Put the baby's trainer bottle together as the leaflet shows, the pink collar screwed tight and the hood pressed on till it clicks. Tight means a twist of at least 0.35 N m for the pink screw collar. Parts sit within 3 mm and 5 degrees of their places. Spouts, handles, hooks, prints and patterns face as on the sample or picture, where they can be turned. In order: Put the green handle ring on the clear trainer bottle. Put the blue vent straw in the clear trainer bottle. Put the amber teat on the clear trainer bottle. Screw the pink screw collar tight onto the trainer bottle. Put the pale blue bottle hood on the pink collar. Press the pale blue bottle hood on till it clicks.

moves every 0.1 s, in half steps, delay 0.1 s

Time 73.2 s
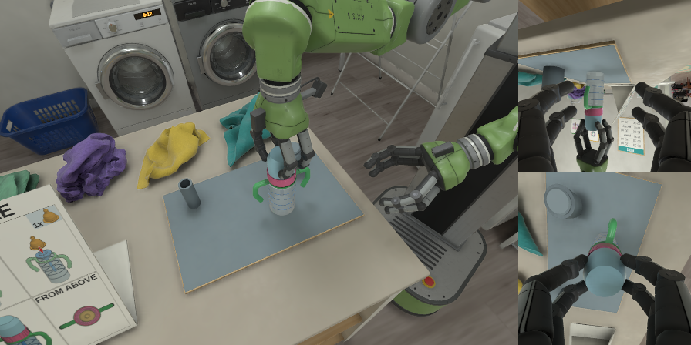C551 R503597338500600500558500418039t519473646i518527646m482527646r482473647e565551382 L554616334413548494506500400076t519546647i518454647m482454647r482546647e685585332

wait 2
R503496501
Rt500508498i500489497m500489497r500511497
R501500502t500509497i500486496m500487496r500514496
R501506502
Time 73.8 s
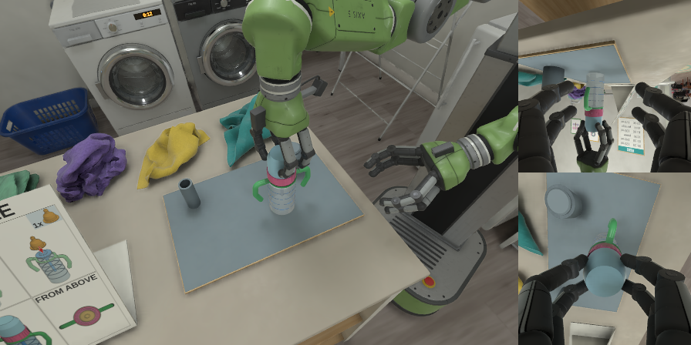C551 R503596338500600500558500418038t519473646i518527646m482526646r482474647e565551382 L554616334413548494506500400076t519546647i518454647m482454647r482546647e685585332

R503506501
hold
R503500501
hold
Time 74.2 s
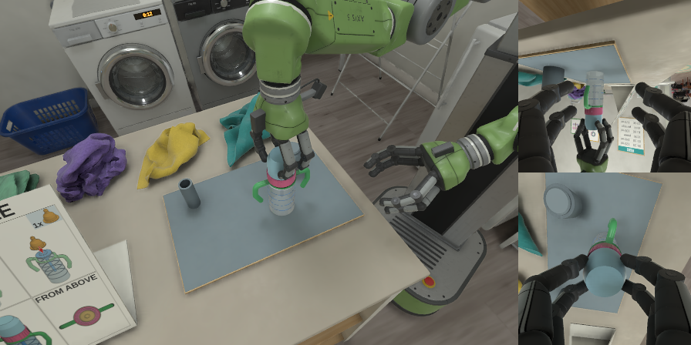C551 R503598338499600500558500418038t519473646i518527646m482526646r482474646e565551382 L554616334413548494506500400076t519546647i518454647m482454647r482546647e685585332

hold
R503500501t500506499i500491498m500491498r500509498
Rt500502500i500497500m500497500r500503500
Rt500499500i500501500m500501500r500499500
Rt500499500i500501500m500501500r500499500
Rt500498500i500502500m500502500r500498500
Rt500498500i500502500m500502500r500498500
Rt500493500i500506500m500507500r500493500
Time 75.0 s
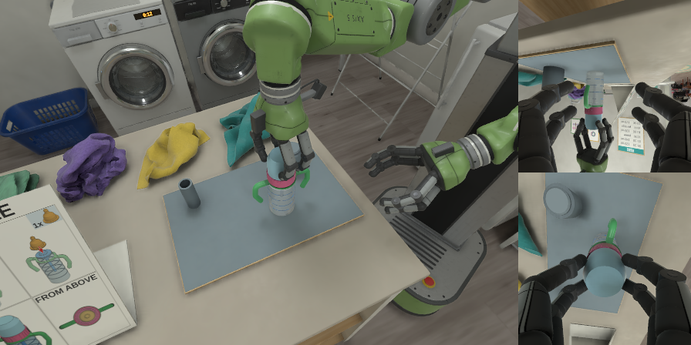C551 R503598338499600500558500418043t519471646i518529647m482528647r482471647e565552382 L554616334413548494506500400076t519546647i518454647m482454647r482546647e685585332

Rt500488500i500511500m500513500r500488500
Rt500485500i500516500m500516500r500484500
R502492499t499485500i500516500m500516500r500484500
R502472499
